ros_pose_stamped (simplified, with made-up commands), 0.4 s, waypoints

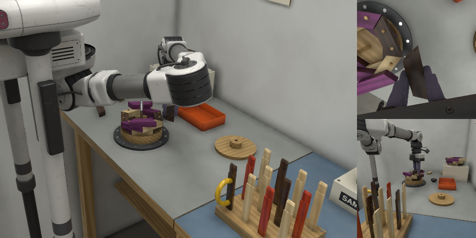R 569 -6 989, 1 0 -100, 79 -61 0, 25. Base. Camera -135 -939 1587, 55 69 -47, 80 -60 5
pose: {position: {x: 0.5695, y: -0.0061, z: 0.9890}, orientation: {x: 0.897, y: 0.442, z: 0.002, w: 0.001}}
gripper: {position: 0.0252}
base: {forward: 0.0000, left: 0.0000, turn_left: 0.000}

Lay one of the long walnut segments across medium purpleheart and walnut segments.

pose: {position: {x: 0.5870, y: 0.0623, z: 0.9913}, orientation: {x: 0.778, y: 0.628, z: 0.002, w: 0.001}}
gripper: {position: 0.0000}
